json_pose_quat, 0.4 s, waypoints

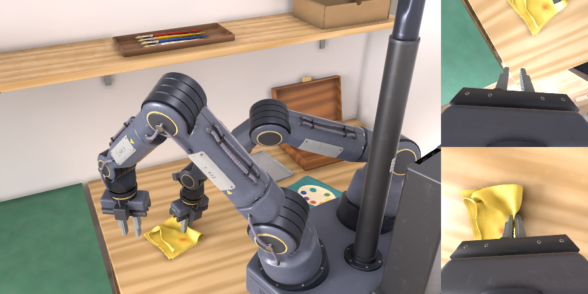R 489 164 18, 21 7 -98, 1 -100 -7, 4. L 409 378 181, 4 -5 -100, -73 -69 0, 24. Base. Camera -443 749 962, 68 -53 -51, -63 -78 -2
{"right": {"position": [0.489, 0.164, 0.018], "rotation": [0.036, -0.994, -0.003, -0.104], "gripper": 0.004}, "left": {"position": [0.409, 0.378, 0.181], "rotation": [0.016, 0.918, -0.396, 0.031], "gripper": 0.024}, "base": [0.000, 0.000, 0.000]}

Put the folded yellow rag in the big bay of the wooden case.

{"right": {"position": [0.492, 0.130, 0.143], "rotation": [0.000, -0.995, -0.004, -0.104], "gripper": 0.000}, "left": {"position": [0.408, 0.378, 0.181]}}
